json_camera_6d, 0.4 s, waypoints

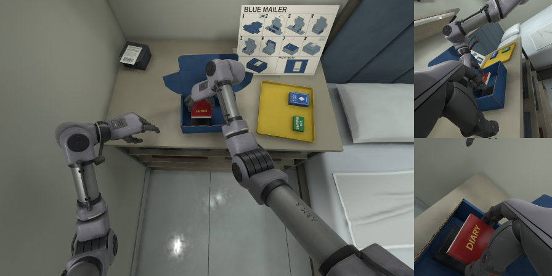R -24 -131 771, 0 37 93, -100 1 0, 80, tips 15 1 124, 25 95 125, 5 96 125, -12 43 55, -28 40 51. L -213 -12 651, 30 19 93, -83 54 15, 40, tips 15 -9 124, 24 -84 126, 5 -43 74, -11 -40 66, -27 -38 59. Base. Head -9 69. Camera 1576, 0 -36 -93
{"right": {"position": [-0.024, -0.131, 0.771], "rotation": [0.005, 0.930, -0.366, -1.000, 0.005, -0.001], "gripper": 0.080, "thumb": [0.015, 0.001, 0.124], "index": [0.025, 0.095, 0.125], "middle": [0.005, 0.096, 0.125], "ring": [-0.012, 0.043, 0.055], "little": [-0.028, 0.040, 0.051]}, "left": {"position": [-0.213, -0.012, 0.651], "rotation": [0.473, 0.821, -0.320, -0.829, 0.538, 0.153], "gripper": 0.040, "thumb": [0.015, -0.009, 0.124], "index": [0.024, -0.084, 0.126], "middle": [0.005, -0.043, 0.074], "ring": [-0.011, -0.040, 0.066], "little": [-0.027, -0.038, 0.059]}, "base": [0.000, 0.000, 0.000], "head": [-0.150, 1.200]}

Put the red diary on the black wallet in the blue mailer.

{"right": {"position": [-0.031, -0.110, 0.825], "rotation": [0.040, 0.930, -0.366, -0.999, 0.038, -0.014], "gripper": 0.065, "thumb": [0.017, 0.024, 0.124], "index": [0.024, 0.082, 0.126], "middle": [0.005, 0.085, 0.125], "ring": [-0.012, 0.043, 0.055], "little": [-0.028, 0.040, 0.051]}, "left": {"position": [-0.213, -0.011, 0.651], "rotation": [0.473, 0.820, -0.321, -0.829, 0.538, 0.153], "gripper": 0.040, "thumb": [0.015, -0.008, 0.124], "index": [0.024, -0.084, 0.126], "middle": [0.005, -0.043, 0.074], "ring": [-0.012, -0.040, 0.066], "little": [-0.027, -0.038, 0.059]}, "base": [0.000, 0.000, 0.000], "head": [-0.149, 1.200]}
